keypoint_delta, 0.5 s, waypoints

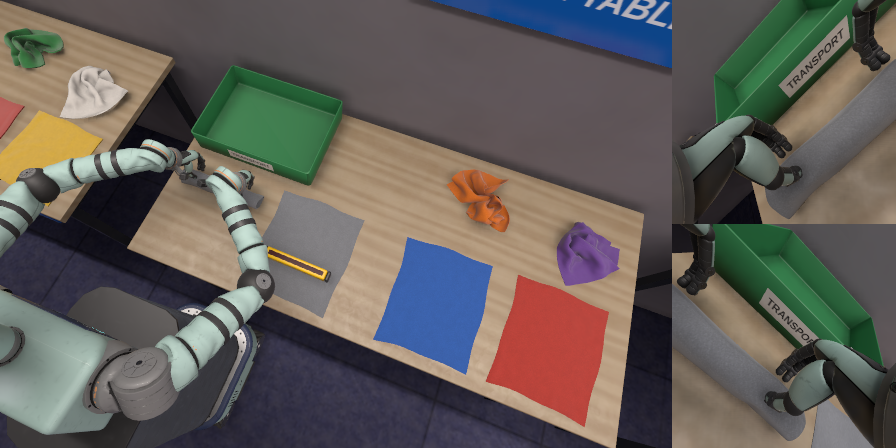R -294 1074 505, -13 98 -14, 38 18 91, 25, tips 13 21 104, 18 58 105, 4 59 105. L -449 1074 568, -1 98 -19, -37 -18 -91, 23, tips 13 -23 104, 18 -58 105, 4 -59 105. Base. Camera 1122, 0 94 34, 100 0 0

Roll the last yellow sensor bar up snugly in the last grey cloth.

R488452470508508518511500527t500499501i500500500m500500500 L487453471508507518512499527t500503501i500500500m500500500
